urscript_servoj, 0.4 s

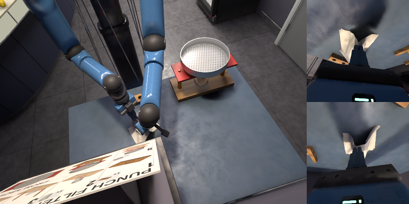R joints -29 -6 105 -1 -82 0, 418 -30 93, 26 13 -96, -49 87 -1, 2. L joints -20 24 67 14 -101 -130, 491 11 93, -25 -16 -95, 48 -88 2, 3. Torso joints 813. Base. Camera 872 53 886, -54 3 -84, 26 95 -13
servoj([-0.5076, -0.0998, 1.8290, -0.0110, -1.4311, -0.0046]) # right
rq_move(249) # right
servoj([-0.3447, 0.4125, 1.1703, 0.2450, -1.7655, -2.2726]) # left
rq_move(247) # left
set_torso([0.813])
set_base([0.000, 0.000, 0.0000])

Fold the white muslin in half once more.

servoj([-0.3543, 0.0265, 1.7922, 0.1240, -1.5439, -0.6005]) # right
rq_move(255) # right
servoj([-0.2657, 0.3546, 1.3579, 0.3085, -1.7551, -1.8717]) # left
rq_move(239) # left
